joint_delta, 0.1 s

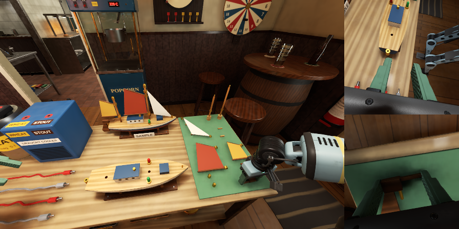R joints 106 72 -112 116 -105 67 -137, 377 -376 24, -5 -1 -100, -7 100 -1, 65. L joints 115 90 -87 105 134 -82 103, 394 389 270, 0 -71 -71, -100 0 0, 34. Torso joints 426. Base. Head -8 39. Camera 188 -11 586, 77 -10 -63, -13 -99 0

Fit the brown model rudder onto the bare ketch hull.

R516509516517518525514494 L489486500515506540453500 E500500
